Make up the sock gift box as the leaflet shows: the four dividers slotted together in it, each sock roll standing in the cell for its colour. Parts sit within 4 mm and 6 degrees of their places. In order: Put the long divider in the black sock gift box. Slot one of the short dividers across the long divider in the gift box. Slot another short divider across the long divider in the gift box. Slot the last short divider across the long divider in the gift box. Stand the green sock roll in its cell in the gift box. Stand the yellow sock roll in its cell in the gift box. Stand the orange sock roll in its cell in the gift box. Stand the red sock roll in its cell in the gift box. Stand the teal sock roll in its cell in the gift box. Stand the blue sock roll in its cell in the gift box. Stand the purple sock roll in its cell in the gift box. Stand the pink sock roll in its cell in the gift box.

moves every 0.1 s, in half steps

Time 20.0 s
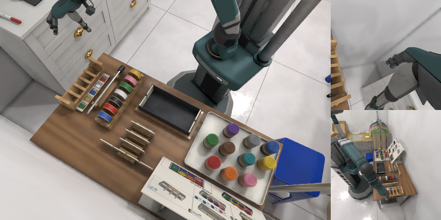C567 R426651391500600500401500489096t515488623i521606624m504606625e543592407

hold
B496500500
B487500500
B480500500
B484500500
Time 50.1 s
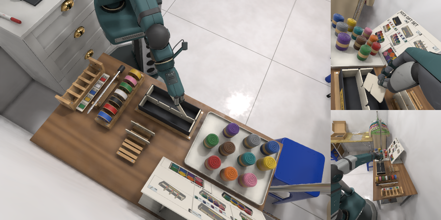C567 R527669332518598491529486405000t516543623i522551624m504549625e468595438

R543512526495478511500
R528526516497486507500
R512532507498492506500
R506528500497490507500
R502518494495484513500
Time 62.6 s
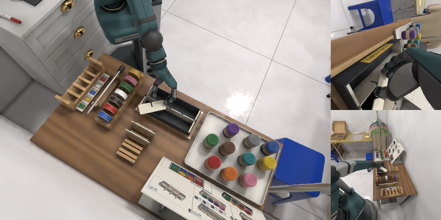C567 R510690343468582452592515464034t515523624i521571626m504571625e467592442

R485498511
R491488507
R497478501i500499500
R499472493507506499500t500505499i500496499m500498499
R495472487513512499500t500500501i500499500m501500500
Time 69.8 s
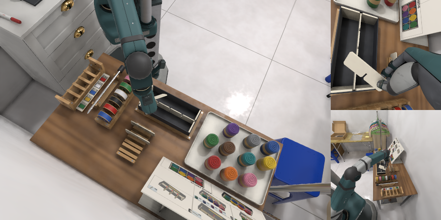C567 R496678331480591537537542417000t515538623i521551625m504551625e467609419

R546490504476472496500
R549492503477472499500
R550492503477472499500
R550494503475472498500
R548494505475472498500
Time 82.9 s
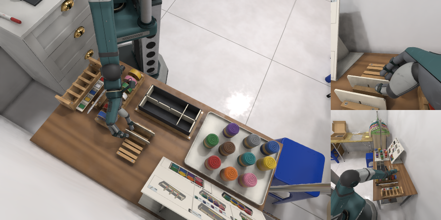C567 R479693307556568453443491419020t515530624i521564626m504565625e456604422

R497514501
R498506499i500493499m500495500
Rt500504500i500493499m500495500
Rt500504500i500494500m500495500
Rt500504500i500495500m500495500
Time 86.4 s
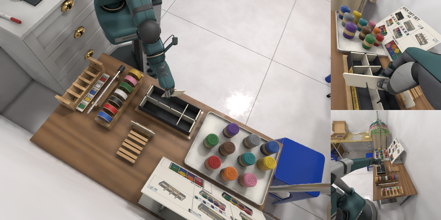C567 R518676342515598491530487405000t515539624i521551626m504554625e464590445

R502508490492478520500
R500506489491474522500
R500504489490474524500
R500504489488474523500
R501506487486474523500
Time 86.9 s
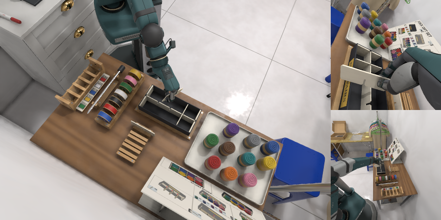C567 R517678339497598483554487417000t515539624i521551626m504554625e466592442

R501506487485474522500
R501508487483474521500
R502508490483474521500
R504508491481474520500
R505510489481476520500
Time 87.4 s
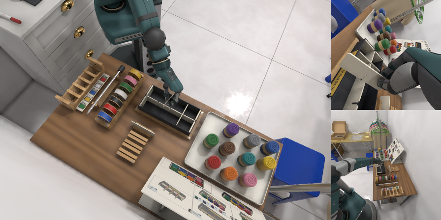C567 R518679335485592464575487435000t515539623i521551626m504554626e467593441

R505510489479476519500
R505510489477476519500
R504512491475478518500t503513496i499488495m500494497
R506514492473478517500
R506514492472480516500
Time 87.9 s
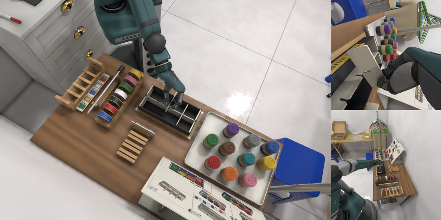C567 R519682331480578441589489455000t515539624i522550626m504554625e468594439

R503516493472482515500
R503514493473486513500
R503512493476488512500t502515494
R502510496484492508500
R501506498490494504500
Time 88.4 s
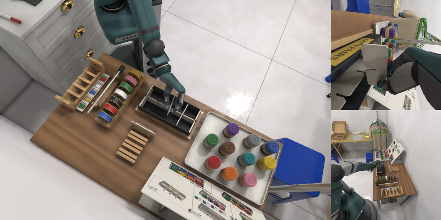C567 R520685329481563425594490468000t515538624i523550625m503553625e470596437

R501492498495498502500
R499478497
R490480492508506497500
R483490484516510493500
R485496483514510493500
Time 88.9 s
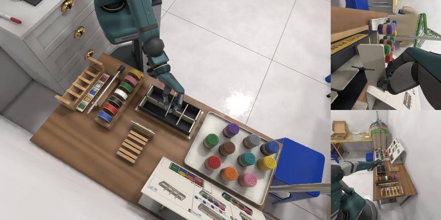C567 R518681327479567429592490463000t515538624i523550625m503553625e469595437

R489498489509508495500
hold
hold
hold
R500502500499500497500
R501504498496502494500
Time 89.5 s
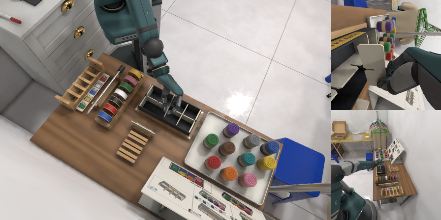C567 R517681326479569431591489461000t515538624i523550625m503553625e469596436

R502506496494502493500
R502506496493502495500
R501510498
R500514500498500499500
R502518501
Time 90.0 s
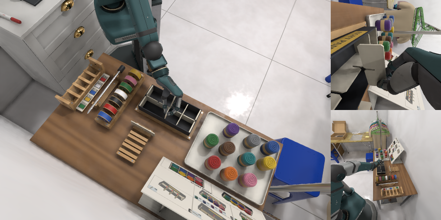C567 R517684325481567429590484460000t515538624i523550625m503553625e470597435

R502520501t503515495i497488495m501496498
R499520502
R499518502
R500512500
hold
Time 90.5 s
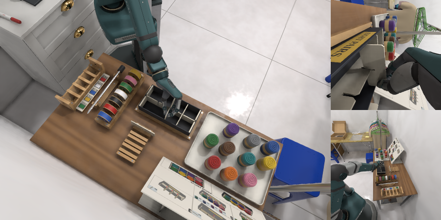C567 R518689325481567429590483460000t515538624i521550625m504553625e471599433

hold
hold
R500506500
R500514500
R499522502
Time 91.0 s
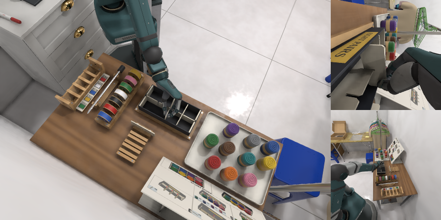C567 R518690325481567429590484460000t515538624i521550625m504553625e471599432

R497526501
R497524501
R497518503t503512496i499492496m500497499
R497510501t501504499i500497499m500499500
Rt500499500i500501500m500501500
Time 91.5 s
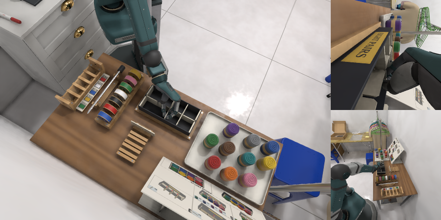C567 R517696326481567429590484460000t515538624i520551625m504553625e472601430

R500502500t500497500i500503500m500503500
Rt500495500i500508501m500505500
Rt500491500i500512499m500508500
Rt500494500
Rt501498500i500505499
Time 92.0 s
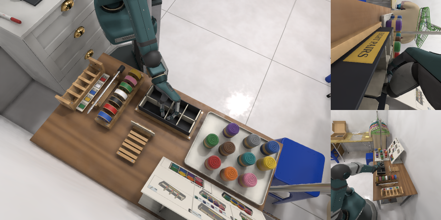C567 R517696326481567429590484460016t514530624i521561625m504561625e472601429

hold
R500496500
R500488500t500501500
R500474500
R496450498503502497500
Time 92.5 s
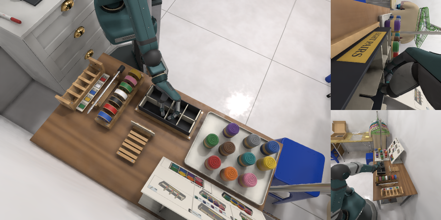C567 R517693325481567429590484460017t515531624i521563625m504562625e471600431

R493432497509506495500t500498500i500501500m500502500
R486440497517512490500
R481460492523516486500
R479476489526520485500
R479484489527522483500
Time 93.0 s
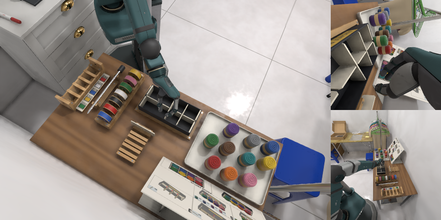C567 R513681324480580443583483447020t515529624i521564625m504564625e467596436

R480490492525522482500
R480492492521524481500
R480494492519524480500
R478496491518524482500
R478496491518526482500
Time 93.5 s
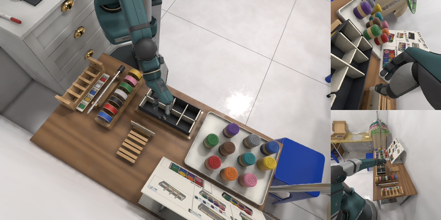C567 R508680323485592465566483427020t515529624i521564625m504564625e466596434

R480496492517526479500
R481496494515528478500
R479498493513528479500
R479498493511528479500
R481498494511528479500
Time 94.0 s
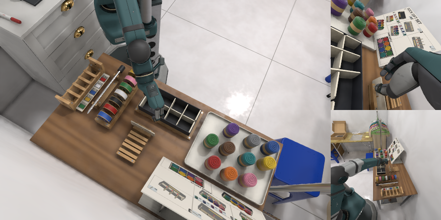C567 R503679322498598481541483410020t515529624i521564625m504564625e464597433

R481498494509528478500
R479500493509528478500
R478498495507528477500
R480498496505528476500
R478498495505528476500
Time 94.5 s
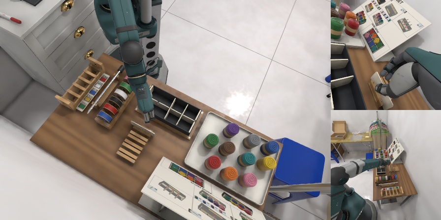C567 R499679320515598487512485402020t515529624i521564625m504564625e462597433

R478500495504528476500
R478500495502528475500
R477498497501526477500
R477498497499526476500
R477500497498526473500
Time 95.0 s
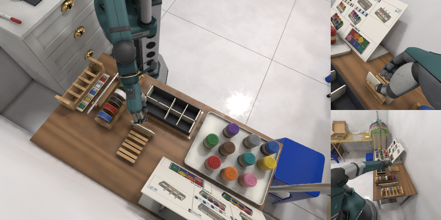C567 R494678319534593483484488402020t515529624i521564625m504564625e459595434

R476500496496526472500
R474500496495526474500
R473500498494524474500
R475502498492524473500
R475504498490524472500
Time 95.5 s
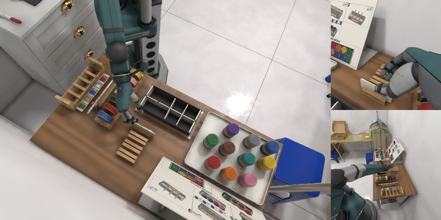C567 R488678318550580469458491410020t515529624i521564625m504564625e457594435

R473506498490522472500
R476514496490518477500
R479522498491514481500
R486526498492508488500
R494526500498504495500
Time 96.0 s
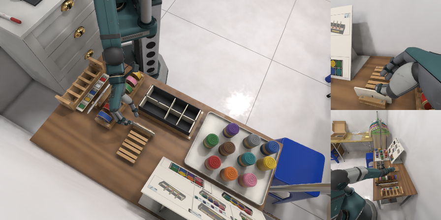C567 R483682316559566454444493418020t515529624i521564625m504564625e456596433

R498516499
R500506500500500500500
hold
hold
R500510500501498503500
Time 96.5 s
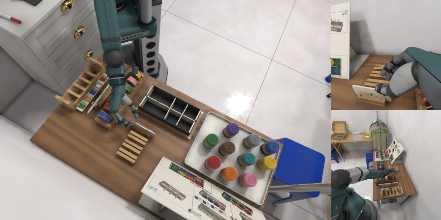C567 R483684316560566454443494418020t515529624i521564625m504564625e456597431

R500524500503498503500
R500538500503498503500
R500546500502498505500
R500540500503498503500
R498528499t500505500i500496500m500495500
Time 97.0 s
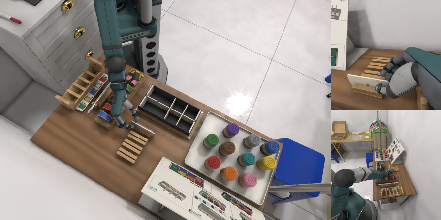C567 R483694316558569457445494417020t515529624i521564625m504564625e457600426

R500514500
R500506500t500505500i500496500m500495500
Rt500504500i500496500m500495500
Rt500504500i500496500m500495500
Rt500504500i500496500m500495500
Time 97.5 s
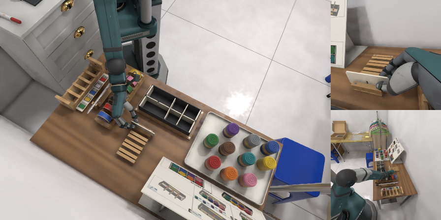C567 R483696316558569457445494417007t515536624i521558625m504557625e457601425

Rt500504500i500495500m500495500
Rt500504500i500495500m500495500
Ri500495500m500499500
Rt500504499i500498499m500499499
Rt501510497i500496498m500497498
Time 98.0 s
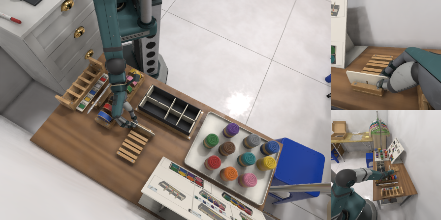C567 R483696316558569457445494417000t515538625i521553626m504553626e457601425

R500498500t501515494i500492496m500495497
R500488500t501515494m500494497
R499472502t501516494i499490496m501493497
R499448502
R501426503499498502500
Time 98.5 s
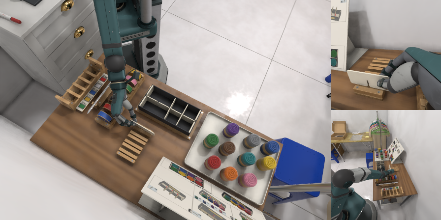C567 R483690316558569457445494417000t516540624i521553625m504552625e456598429

R510410513503494508500
R520410525508488512500
R529434540509482519500
R535462547510478523500
R538482550509474525500
